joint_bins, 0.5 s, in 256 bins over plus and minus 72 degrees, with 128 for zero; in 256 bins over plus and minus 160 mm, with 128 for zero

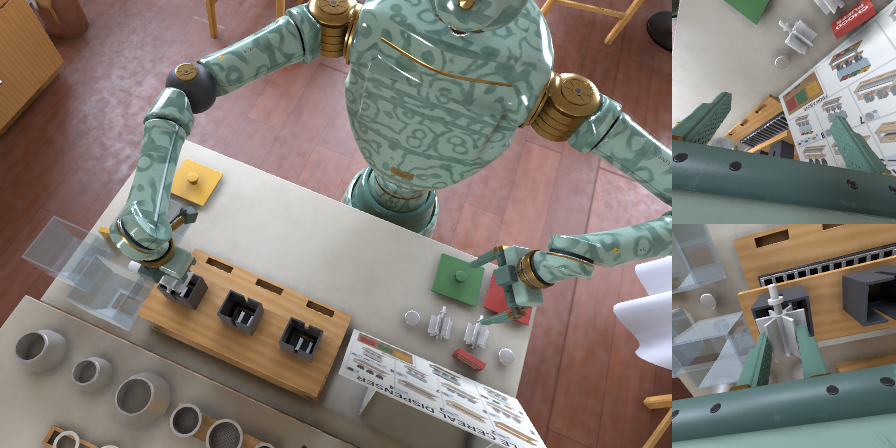R joints 96 38 -91 58 124 -107 53, 609 -342 246, 0 0 -100, -1 100 0, 28. L joints 93 77 -90 131 111 -74 11, 393 244 255, 19 -37 -91, 89 45 0, 110. Torso joints 330. Base. Camera 792 16 1153, -42 -10 -90, -38 92 7

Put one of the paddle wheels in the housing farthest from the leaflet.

122 127 129 127 122 135 124 0 128 128 128 128 128 128 128 255 128 128 128 128
